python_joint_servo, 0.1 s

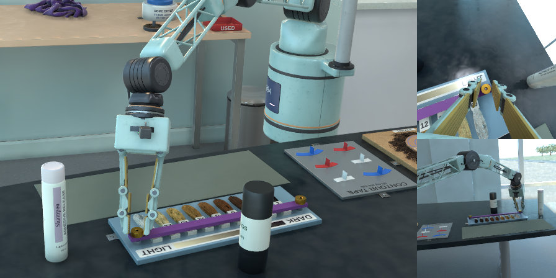R joints -44 73 41 17 42 -37, 863 898 65, 16 43 -89, 94 -33 1, 33. Torso joints 160. Camera 1169 2195 839, -31 -87 -39, -95 32 5
arm.servo_j([-0.769, 1.272, 0.717, 0.295, 0.738, -0.640])
arm.gripper.move(0.033)
torso.move(0.160)

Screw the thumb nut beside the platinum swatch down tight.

arm.servo_j([-0.752, 1.296, 0.664, 0.369, 0.801, -0.792])
arm.gripper.move(0.020)
